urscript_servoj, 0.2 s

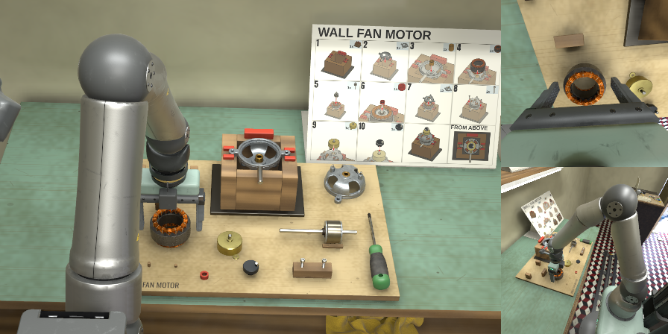R joints 6 22 -4 125 3 34 -12, 441 -66 53, 0 0 -100, 0 -100 0, 100. Torso joints 467. Base. Camera -701 -164 1191, 76 -3 -65, -1 -100 4
servoj([0.1044, 0.3843, -0.0691, 2.1749, 0.0491, 0.5866, -0.2137])
rq_move(22)
set_torso([0.467])
set_base([0.000, 0.000, 0.0000])

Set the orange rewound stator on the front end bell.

servoj([0.1050, 0.3907, -0.0684, 2.1766, 0.0498, 0.5780, -0.2146])
